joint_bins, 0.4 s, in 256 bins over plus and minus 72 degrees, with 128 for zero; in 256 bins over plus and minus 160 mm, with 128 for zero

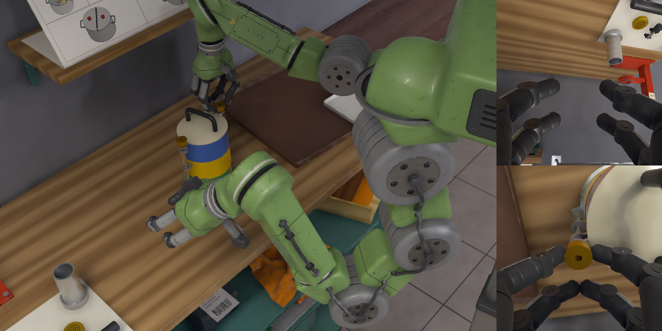R joints -13 29 53 31 122 143 66, 635 -82 190, 7 -3 -100, 33 94 0, 20, tips 18 -18 146, 18 18 146, -18 7 143, -18 -7 143. L joints 39 -16 35 139 149 149 15, 421 321 276, 75 1 -67, -2 100 0, 35, tips 18 26 147, 18 -26 146, -18 -26 146, -18 26 146. Torso joints 735. Base. Camera -103 784 997, 45 -59 -67, -83 -56 -6

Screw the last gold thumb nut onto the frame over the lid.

127 131 120 134 113 142 194 9 128 128 128 128 128 128 128 128 128 128 128 128 128 128 126 129 129 126 129 73 128 128 128 128 128 128 128 128 128 128 128 128 130 128 128 128
